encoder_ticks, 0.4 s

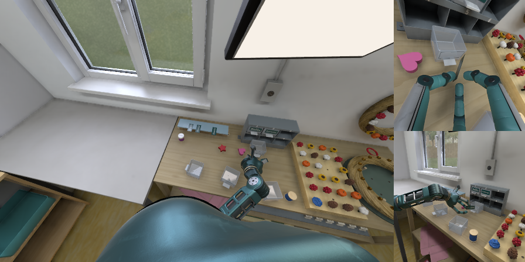R joints 72 3 106 46 -66 63, 302 -448 51, 27 -76 -59, -94 -35 3, 20, tips 0 -18 152, 16 9 153, -16 9 153. Torso joints 644. Base. Camera 101 -26 732, 59 -21 -78, -33 -94 0
2873,2081,3252,2574,1293,2767,20,0,-18,152,16,9,153,-16,9,153,644,0,0,2048

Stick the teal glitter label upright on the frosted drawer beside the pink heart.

2875,2102,3193,2588,1314,2736,20,0,-19,152,16,9,153,-16,9,153,644,0,0,2048
